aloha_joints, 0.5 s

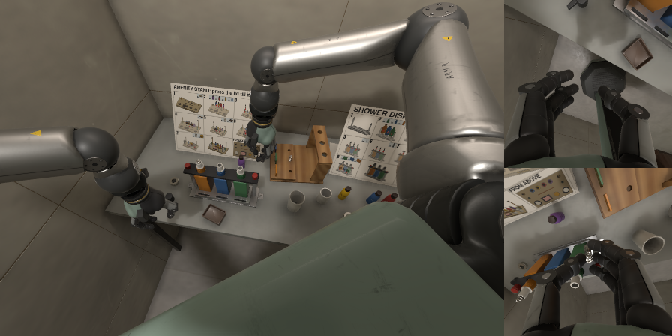R joints 103 46 -113 109 -72 3 -68, 507 -244 203, 3 2 -100, -77 -64 -4, 7, tips 0 -11 144, 23 8 145, 0 14 147, -23 8 145. L joints 105 26 -121 118 -63 1 -105, 437 118 173, 1 1 -100, -22 -98 -1, 30, tips 0 25 145, 23 -30 147, 0 -22 147, -23 -30 146. Torso joints 829. Base. Head -26 55. Camera 121 -32 744, 51 -25 -82, -43 -90 0
[1.834, 0.460, -2.105, 2.055, -1.102, 0.014, -1.827, 0.24, 0.000, 0.025, 0.145, 0.023, -0.030, 0.147, 0.000, -0.022, 0.147, -0.023, -0.030, 0.146, 1.794, 0.809, -1.971, 1.897, -1.262, 0.051, -1.192, 0.06, 0.000, -0.011, 0.144, 0.023, 0.008, 0.145, 0.000, 0.014, 0.147, -0.023, 0.008, 0.145, 0.829, 0.000, 0.000, 0.000, -0.446, 0.959]

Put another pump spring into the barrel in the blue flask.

[1.837, 0.461, -2.103, 2.056, -1.104, 0.016, -1.825, 0.24, 0.000, 0.025, 0.145, 0.023, -0.030, 0.147, 0.000, -0.023, 0.147, -0.023, -0.030, 0.146, 1.895, 0.625, -1.939, 1.933, -1.202, 0.108, -0.961, 0.00, 0.000, -0.006, 0.142, 0.023, 0.009, 0.145, 0.000, 0.006, 0.144, -0.023, 0.008, 0.145, 0.827, 0.000, 0.000, 0.000, -0.445, 0.959]
